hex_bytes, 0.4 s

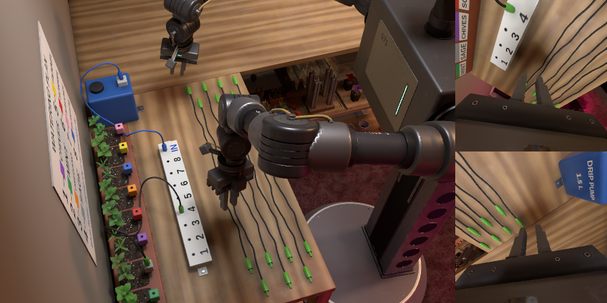R -171 1059 1137, -18 97 16, -98 -19 4, 19. L -9 1071 656, -6 97 -23, 80 19 56, 19. Camera 1196, -1 79 61, 100 1 0

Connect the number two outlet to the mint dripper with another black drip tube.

81D6AC99883E5445E6D2B59E7E39E07CE544A2AD2C
